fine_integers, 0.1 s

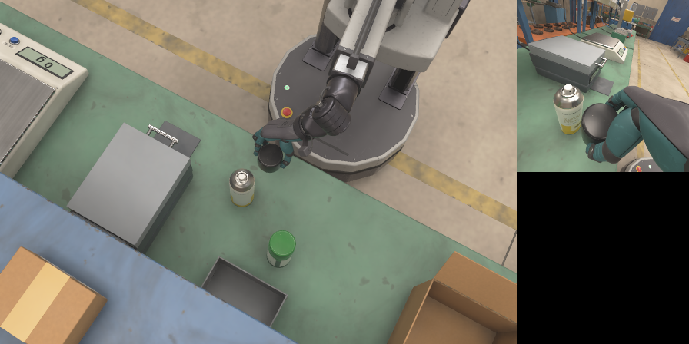R 637 -35 151, 40 6 -92, -2 -100 -7, 59, tips 15 10 123, 21 84 123, 4 83 123, -12 76 119, -28 78 107. Camera 1099 155 1544, -28 -13 -95, -49 87 2
63673,-3482,15136,-30113,508,-6223,5877,1470,973,12294,2105,8368,12301,407,8332,12303,-1248,7555,11946,-2780,7770,10722

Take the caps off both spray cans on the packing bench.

63576,-3501,9852,-30106,496,-6146,4360,1576,4076,11494,2086,6306,12102,399,7050,12112,-1219,7388,11887,-2773,7836,10747
